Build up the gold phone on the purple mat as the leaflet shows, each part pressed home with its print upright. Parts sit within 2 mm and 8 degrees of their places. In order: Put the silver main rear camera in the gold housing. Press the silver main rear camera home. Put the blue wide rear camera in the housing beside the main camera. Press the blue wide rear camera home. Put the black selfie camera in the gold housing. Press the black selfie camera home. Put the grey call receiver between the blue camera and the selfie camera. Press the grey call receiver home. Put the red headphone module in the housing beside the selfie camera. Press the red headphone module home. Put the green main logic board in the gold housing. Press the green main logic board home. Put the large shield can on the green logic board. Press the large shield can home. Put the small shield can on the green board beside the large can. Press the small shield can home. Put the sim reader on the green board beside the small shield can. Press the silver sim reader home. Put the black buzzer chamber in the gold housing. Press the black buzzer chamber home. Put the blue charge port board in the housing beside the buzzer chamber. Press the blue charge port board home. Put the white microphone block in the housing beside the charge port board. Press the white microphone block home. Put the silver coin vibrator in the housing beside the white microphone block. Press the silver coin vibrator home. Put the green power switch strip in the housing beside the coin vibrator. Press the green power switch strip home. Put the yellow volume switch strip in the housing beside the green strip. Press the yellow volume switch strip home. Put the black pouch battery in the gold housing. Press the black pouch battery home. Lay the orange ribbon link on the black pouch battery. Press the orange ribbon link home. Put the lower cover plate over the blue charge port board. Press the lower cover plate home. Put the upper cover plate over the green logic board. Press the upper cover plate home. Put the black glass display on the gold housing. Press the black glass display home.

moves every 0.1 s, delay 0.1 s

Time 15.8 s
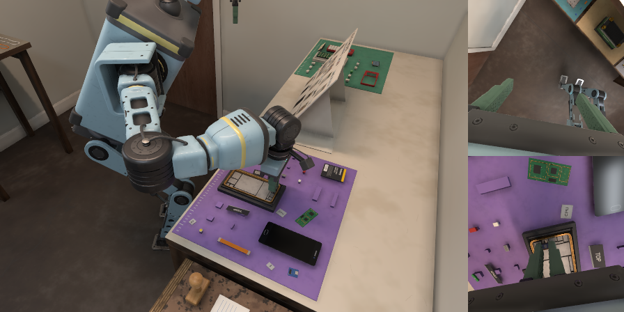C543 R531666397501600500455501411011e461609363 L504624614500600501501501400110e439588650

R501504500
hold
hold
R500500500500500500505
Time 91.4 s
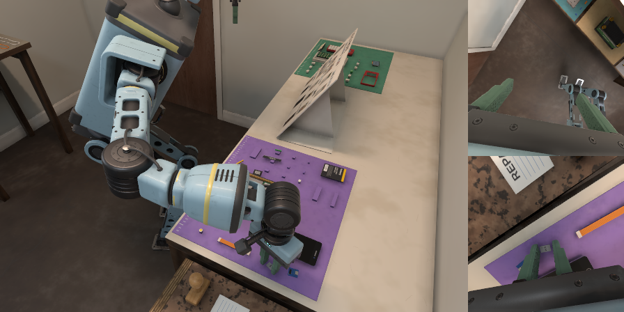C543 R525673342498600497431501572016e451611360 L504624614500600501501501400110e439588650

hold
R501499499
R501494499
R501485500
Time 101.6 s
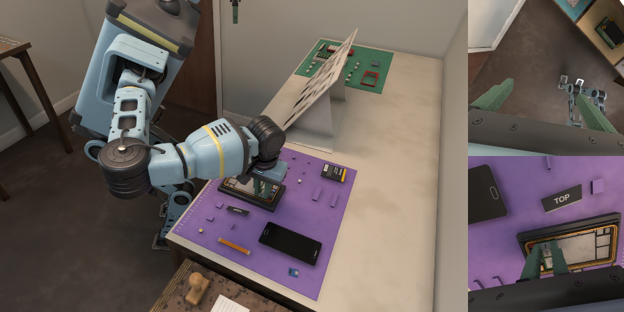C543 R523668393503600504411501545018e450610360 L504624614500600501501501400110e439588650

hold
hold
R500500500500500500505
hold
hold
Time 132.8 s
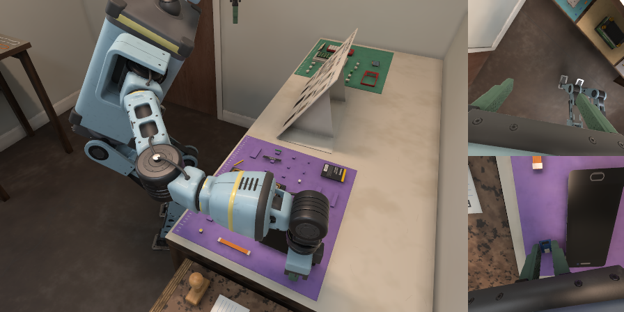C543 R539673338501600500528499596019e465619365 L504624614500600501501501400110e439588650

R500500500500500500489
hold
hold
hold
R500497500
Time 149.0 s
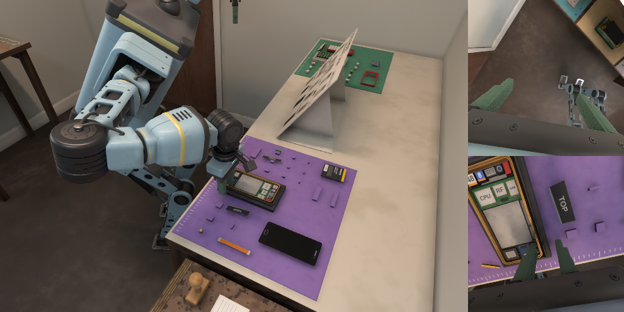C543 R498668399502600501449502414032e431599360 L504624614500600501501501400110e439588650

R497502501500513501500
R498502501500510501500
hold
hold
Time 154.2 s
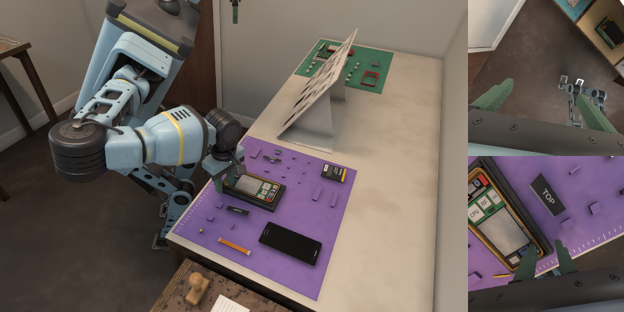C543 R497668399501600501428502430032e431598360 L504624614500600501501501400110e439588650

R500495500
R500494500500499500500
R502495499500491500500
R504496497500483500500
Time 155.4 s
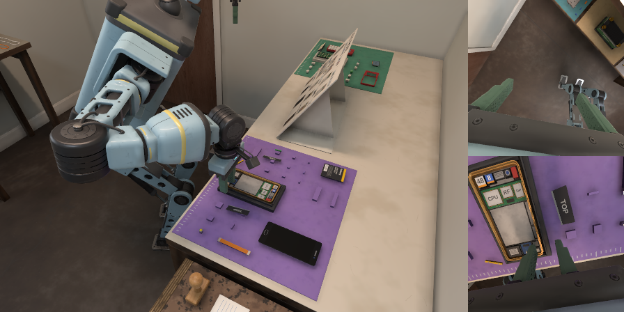C543 R499665398501600502455502411032e431599360 L504624614500600501501501400110e439588650

R499506501500494500500
R499505500
R500504500
R500503500500502500500
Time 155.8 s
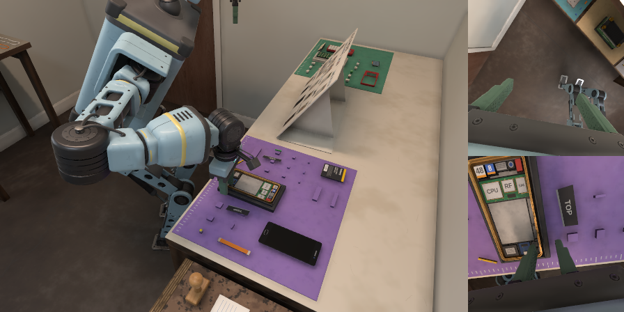C543 R499668398501600502462502407032e431600360 L504624614500600501501501400110e439588650

R499503500500505500500
R499503500500508500500
R498504500500510500500
R498504500499509500500
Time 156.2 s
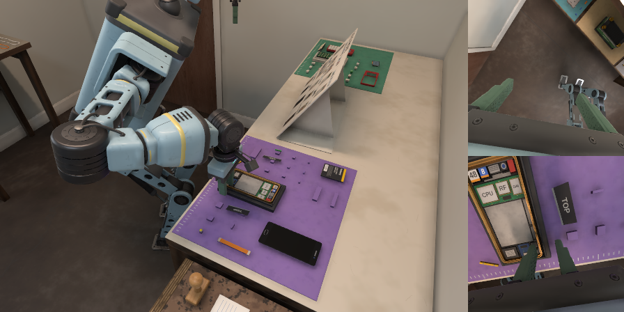C543 R498668399501600502454502411032e431599360 L504624614500600501501501400110e439588650

R499505500499507500500
R499506500500505500500
R499506500500503501500
hold
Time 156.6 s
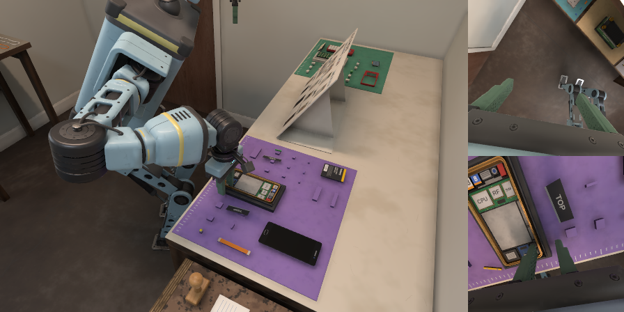C543 R498668399502600502446502416032e430599360 L504624614500600501501501400110e439588650

hold
R500508500
R500509500499499500500
R500511500499498500500
R500512500
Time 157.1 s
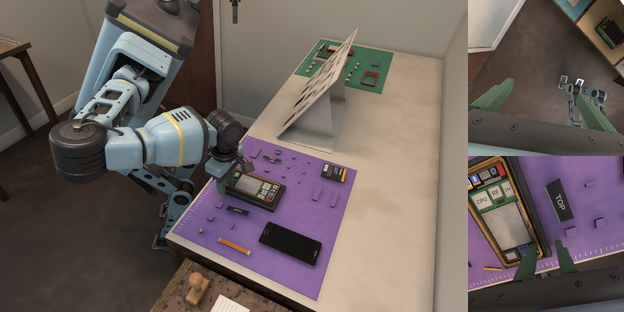C543 R498668399502600502446502416032e431599360 L504624614500600501501501400110e439588650

R500513500
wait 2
R499512500
R498511501
R497511501499501501500
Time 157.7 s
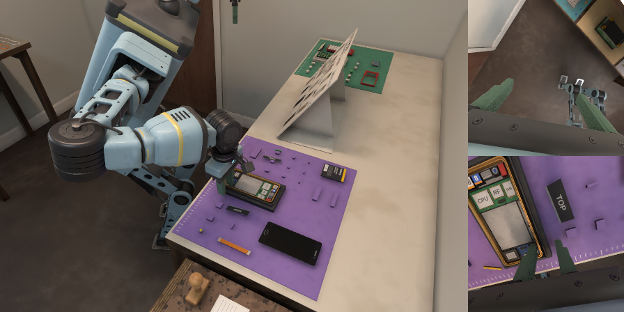C543 R498668399503600502447503415032e430599360 L504624614500600501501501400110e439588650

R497511502499502502500
hold
R497512501
R498513501500499501500
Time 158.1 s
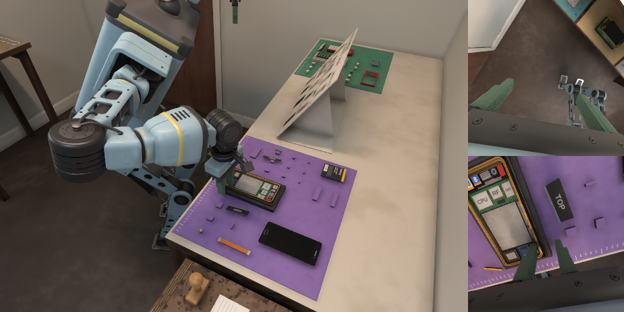C543 R498668399503600501446503416032e430599360 L504624614500600501501501400110e439588650

R499513500500498502500
hold
R499513500
hold
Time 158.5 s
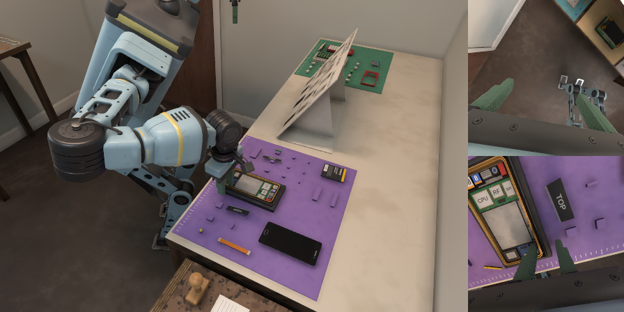C543 R498668399502600502447503415032e430599360 L504624614500600501501501400110e439588650

hold
R500507500
R500501500
R500498500
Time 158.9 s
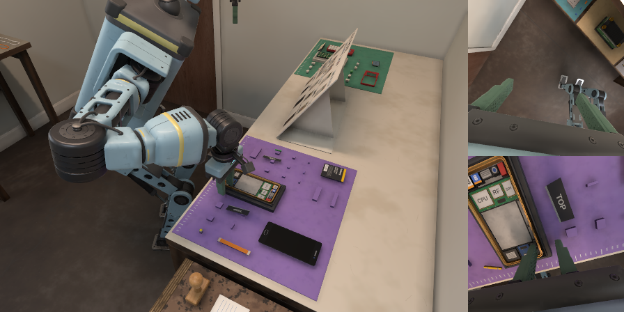C543 R498668399501600502447503415032e430599360 L504624614500600501501501400110e439588650

R501495500
R502494499499498500500
R505497497499495500500
R506500496500494500500
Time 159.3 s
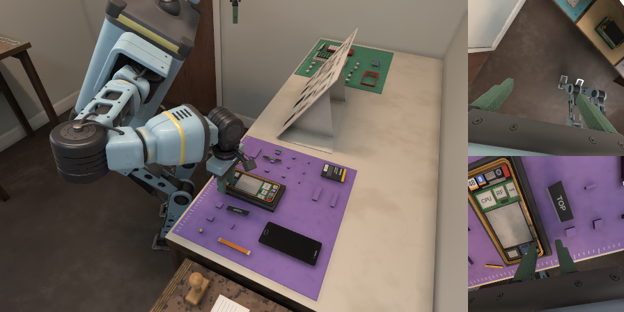C543 R498666398501600501449502414032e431599360 L504624614500600501501501400110e439588650

R506502496500495500500
R504502498500497500500
hold
hold
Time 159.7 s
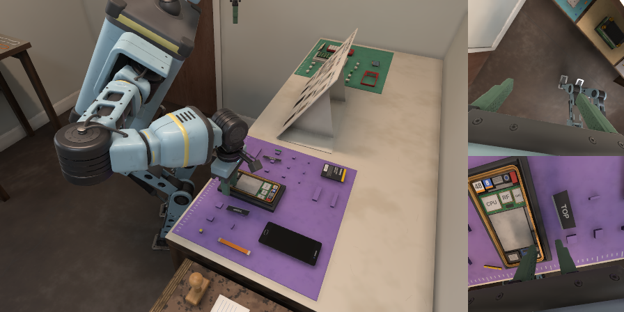C543 R501667397501600501455502411032e433600360 L504624614500600501501501400110e439588650

R499502499500502500500
R498505499500503500500
R498505500
R499503500500501500500
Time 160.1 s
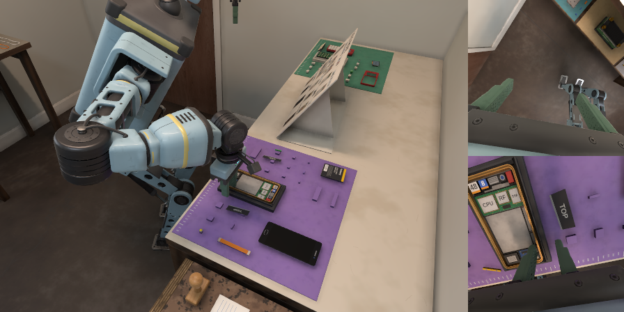C543 R500668397501600501452502412032e432600360 L504624614500600501501501400110e439588650

R499501500
R499500501
R498500501
R498500501
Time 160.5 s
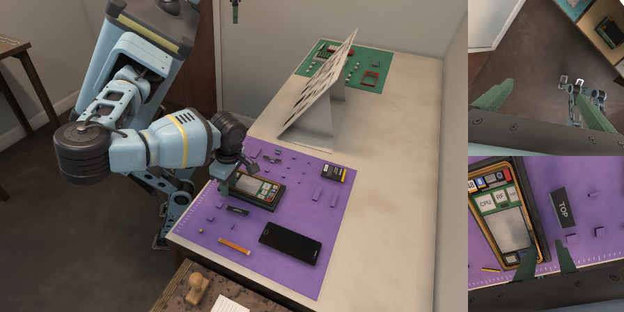C543 R500668397501600501452502412032e432600360 L504624614500600501501501400110e439588650

R497500501
R497500502500500500500
hold
hold
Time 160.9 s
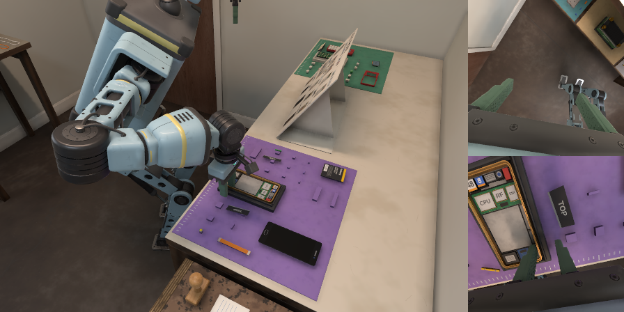C543 R499668397502600501451502413032e431599360 L504624614500600501501501400110e439588650

R499501502500499501500
R499501501500498501500
R500501502501497500500
R500501502501497500500
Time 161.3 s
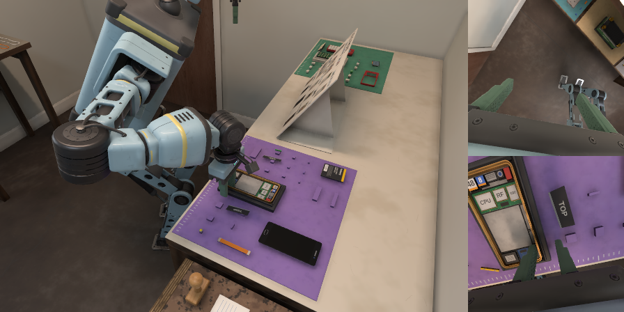C543 R499668397502600501453501412032e432599360 L504624614500600501501501400110e439588650

hold
hold
R501500501
R501500500
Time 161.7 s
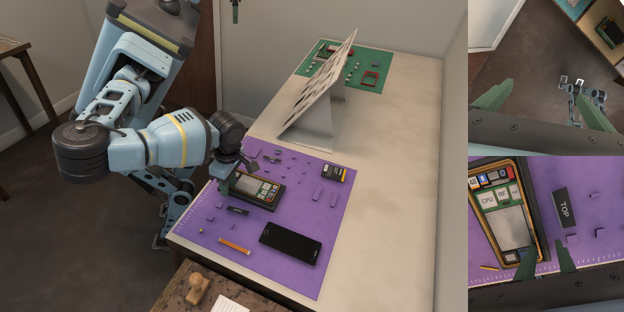C543 R499668397502600501454502411032e432599360 L504624614500600501501501400110e439588650

R501498500
R501496500
R501497500
hold
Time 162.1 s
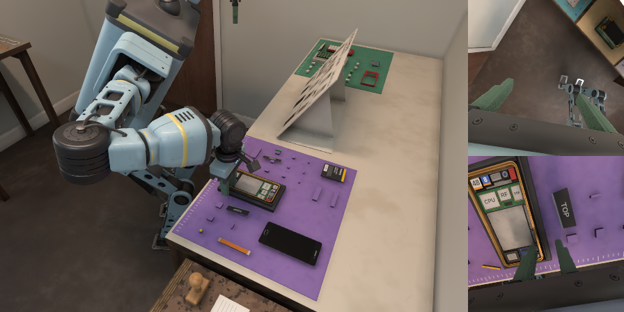C543 R500667398501600501455502411032e432600360 L504624614500600501501501400110e439588650

hold
R498499500
R495498501
R494499501
R495501501
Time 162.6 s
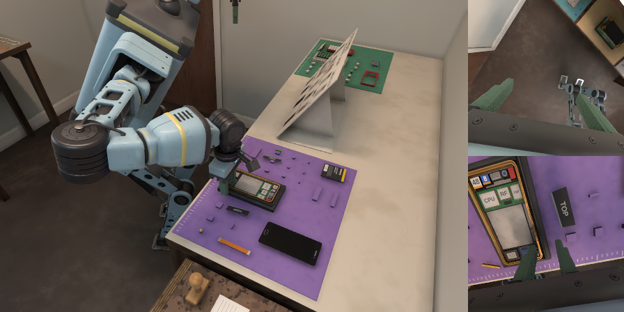C543 R499667398501600501455502411032e431599360 L504624614500600501501501400110e439588650

R497504500
R499505500
R501503501500499500500
R502503501500498500500
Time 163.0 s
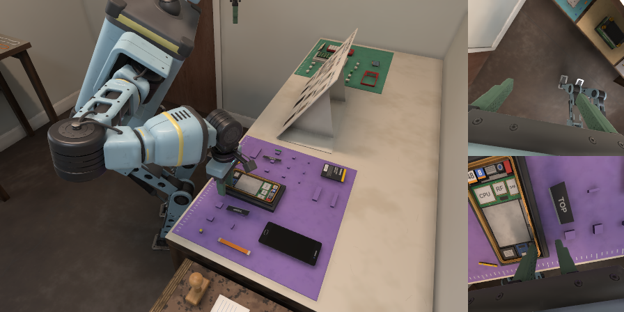C543 R498668398502600501455502411032e430598360 L504624614500600501501501400110e439588650

R502503501500498500500
R502502501500498500500
R503502502500498500500
hold
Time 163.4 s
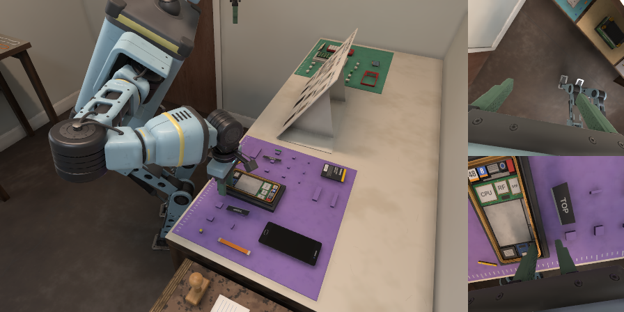C543 R498668398501600501457502410032e431598360 L504624614500600501501501400110e439588650

R502502502500499500500
hold
hold
hold
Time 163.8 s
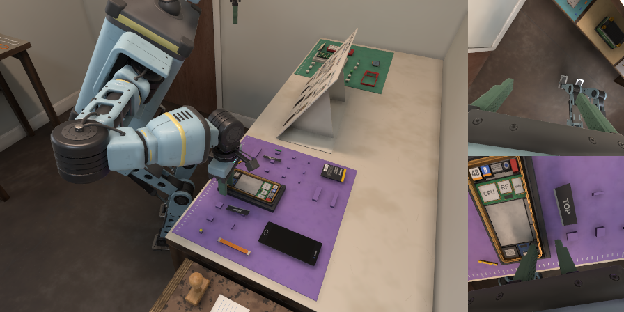C543 R498668398501600501459502409032e432599360 L504624614500600501501501400110e439588650

R500500500500501500500
R499499500500502500500
R498498499500503500500
R498498498500503500500
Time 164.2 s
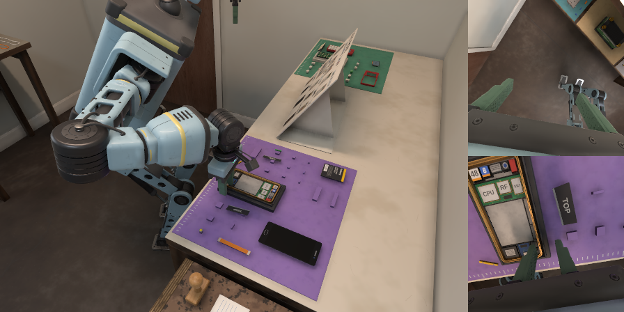C543 R498668398501600501457502410032e431599360 L504624614500600501501501400110e439588650

R499501498500502500500
R500503499
R500504501
R501504502
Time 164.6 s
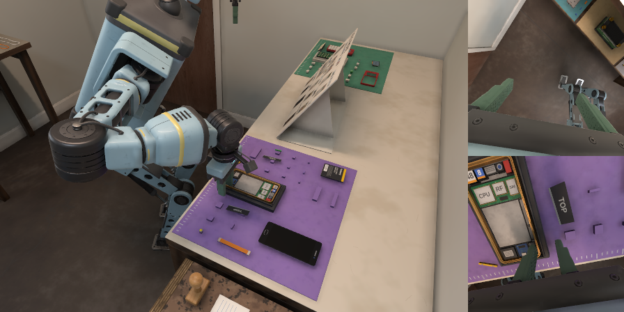C543 R498668398501600501455502411032e430598360 L504624614500600501501501400110e439588650

R502505502
R502506503500500500500
R503508504
R504509505
hold
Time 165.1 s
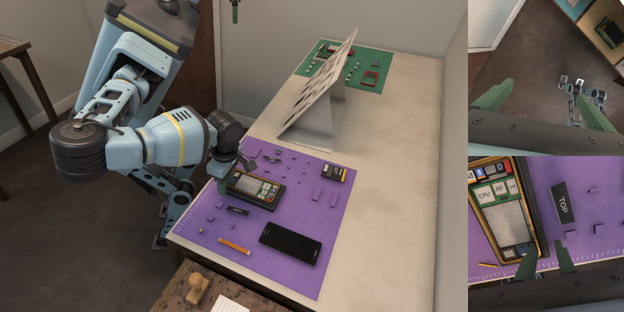C543 R498668398501600501455501411031e431599360 L504624614500600501501501400110e439588650

R503508503
hold
hold
R503498503
R502488501e498501500
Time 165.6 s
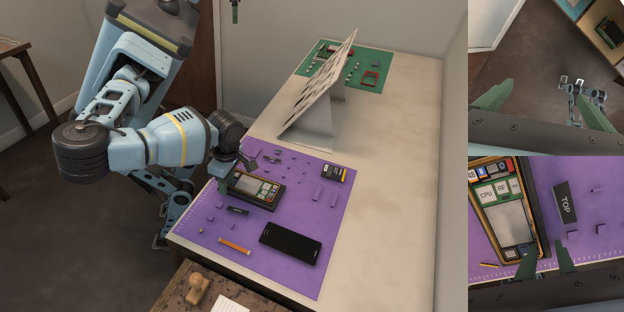C543 R498668399501600501455502411031e432599360 L504624614500600501501501400110e439588650

R496482491499503500500e486494501
R488483479500505500500e474487504
R481490465500508500500e463480508
R476498453500511500500e458477512
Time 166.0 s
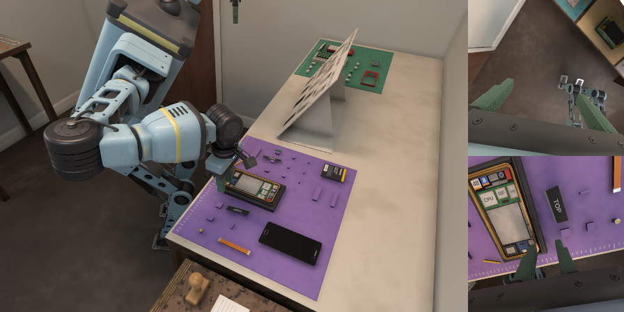C543 R497662395501600501452501413032e427597361 L504624614500600501501501400110e439588650

R473506448500512500500e461480514
R474511450500511500500e469485513
R479513460499509500500e481491509
R486511472499506500500
